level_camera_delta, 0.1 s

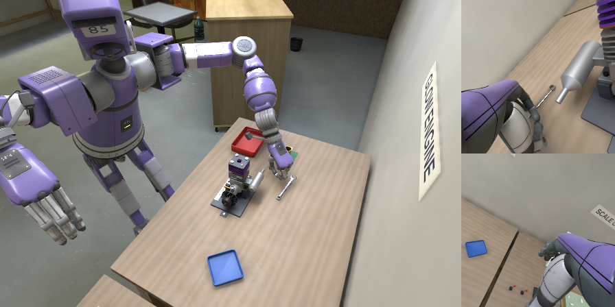R -311 411 299, 0 100 0, 79 0 -61, 96, tips 15 -12 123, 21 106 124, 4 106 125, -13 107 122. L 171 774 715, 0 100 0, -57 0 82, 1, tips 18 -35 107, 19 -55 108, 6 -45 63, -10 -43 56. Base. Camera 796, 0 68 74, 100 1 0

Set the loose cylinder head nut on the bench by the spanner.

R500500500 L500515500500501500499t500494497i501505497m500500500r500500500 B500500500
